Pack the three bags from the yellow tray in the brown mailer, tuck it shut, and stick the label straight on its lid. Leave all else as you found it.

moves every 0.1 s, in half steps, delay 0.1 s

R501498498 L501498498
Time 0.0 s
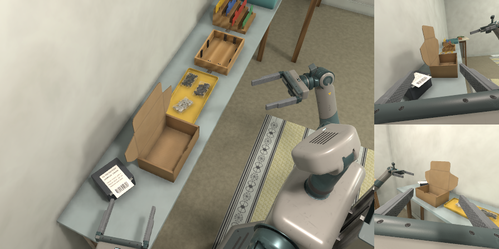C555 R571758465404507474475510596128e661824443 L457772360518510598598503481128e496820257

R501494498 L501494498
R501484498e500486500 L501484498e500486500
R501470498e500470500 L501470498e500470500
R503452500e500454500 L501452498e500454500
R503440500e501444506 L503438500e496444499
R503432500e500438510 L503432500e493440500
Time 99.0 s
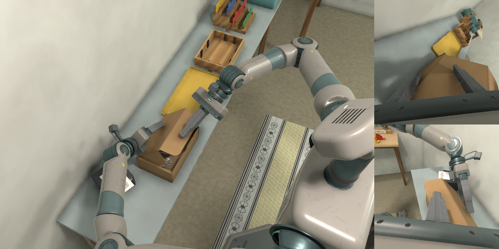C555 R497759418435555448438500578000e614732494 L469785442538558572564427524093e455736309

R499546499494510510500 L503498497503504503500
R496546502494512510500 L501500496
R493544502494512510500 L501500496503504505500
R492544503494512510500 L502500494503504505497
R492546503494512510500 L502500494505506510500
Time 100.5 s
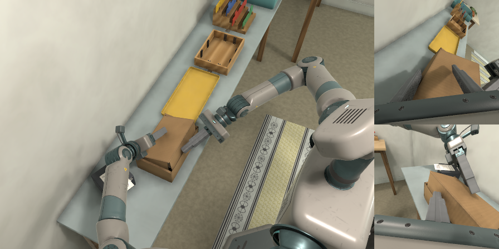C555 R497784418422540453449500586000e626749487 L471787440538557573581441504086e455740306

R497502500
hold
hold
R517490505504502493500 L501502496499502501500
R538476512508500488500 L502504494500504503497
R554456532512500481500 L501504493503506508500
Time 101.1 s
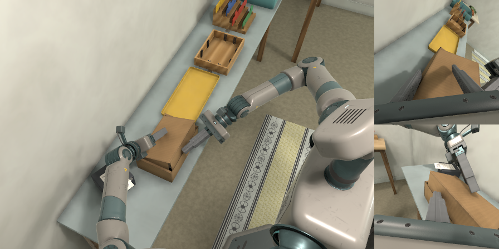C555 R499785418422542454449500586000e626750487 L471788439538557573582442503086e456740306

R563440550513498479500e533394535 L501502493506510511496
R555432573514496478500e532384533 L499504492509512516500
R538434590514496478500 L499508492511516521497
R502446598514496478500 L499512489511518523500
R468462597513496479500 L499514489510518525500
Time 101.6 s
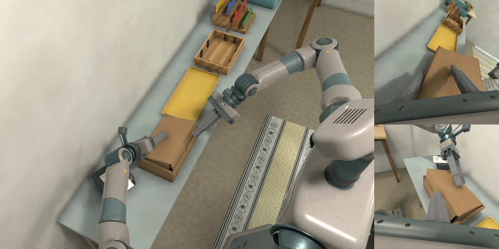C555 R509773432430557457448500585000e634731493 L471788438538557573587450493079e456741305

R430484585510496482500 L499514489511518523500
R409502572508498485500 L501514490510516522496
R397516561508498488500 L501512490508514518500
R397520553506500490500 L501508493507512514500
R412518542507500493500 L500506494505508510500
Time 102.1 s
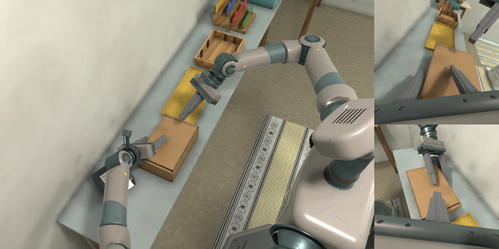C555 R494772449438568460446500584000e621729495 L471790437538557573591464480075e457744304

R432514531505500494500 L501506496502504507500
R460510518
hold
hold
R500498500
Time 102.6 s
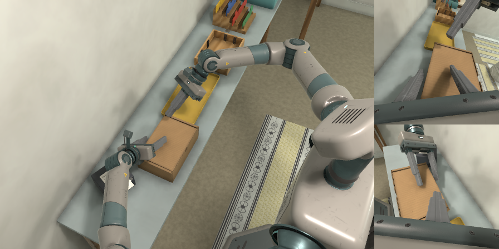C555 R483775454441571461445500584000e607732494 L471791437538557573592467477075e457744303

L500502497
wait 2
R500498497 L492480491
L482456481
L472422462
L468404440500498497500
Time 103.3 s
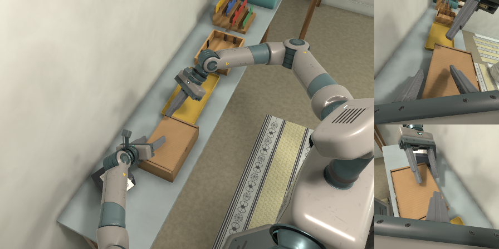C555 R482775454441571461446500584000e607732494 L469787435538557573592468478075e456743302

L474410421499494486500
L480430411498488475496
L492458413499484465500
L499480416499480459496
L504490420497478455500
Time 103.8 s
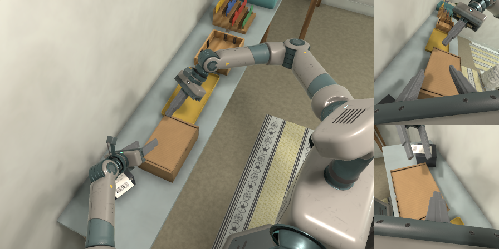C555 R482775454441571461446500584000e607732494 L465773420540553575588455484067e453736287

L505496422499478453496
L504496423499478453500
L504498423499478453495
L503496425499478453500
L503500425497478455496
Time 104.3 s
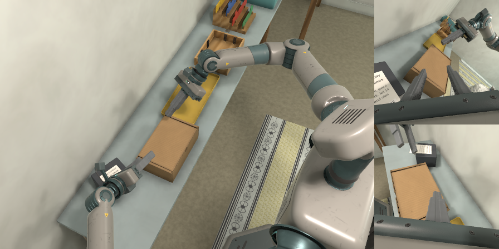C555 R482775454441571461446500584000e607732494 L465772404543540581570429498058e456741268

L498502426497478455500
L493508430497478455495
L485514433499478453500
L476520436499478453496
L468528440499478453500
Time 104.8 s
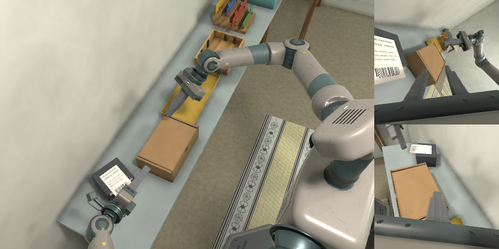C555 R482775454441571461446500584000e606732494 L463774390540528587543410509045e463746252

L461534444497478455496
L454540449497478455500
L450542451499478456496e527526476
L449544452499478456500
L448544454497478458493
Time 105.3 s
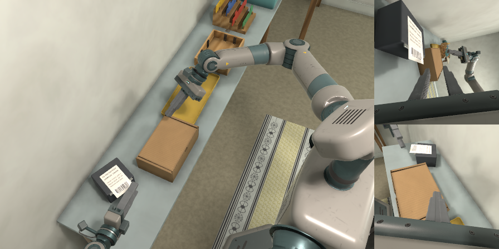C555 R482775454441571461446500584000e606732494 L454781379534518592510402515037e470751243

L455538460498482463500
L466530470498486472500
L482518481499492483500
L492508491
L497502497500498497500
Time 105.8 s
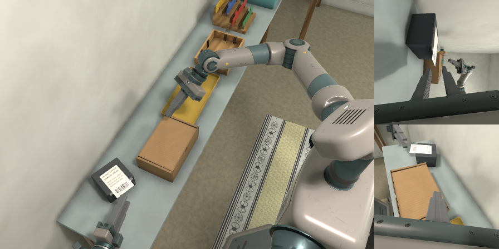C555 R482775454441571461446500584000e606732494 L447788372527512596487402516030e474755240

hold
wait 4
L504498501
hold
hold
hold
